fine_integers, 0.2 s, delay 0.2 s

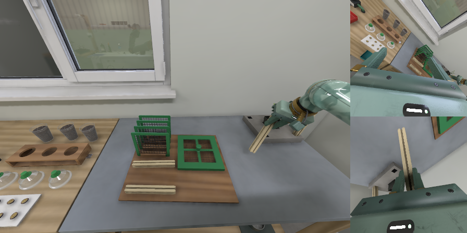R 452 -550 185, 45 -5 -89, 60 75 26, 21. L 302 364 425, 84 -22 -50, 1 -91 42, 110. Base. Head -19 35. Camera 187 -28 522, 77 -26 -58, -32 -95 0
45187,-55028,18470,9514,25025,1590,2126,30243,36414,42456,24147,3072,13069,11000,0,0,0,-3242,6144

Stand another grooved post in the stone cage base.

47554,-60975,20087,6210,24171,-94,44,30241,36418,42453,24147,3072,13075,11000,-3,0,1,-3239,6144
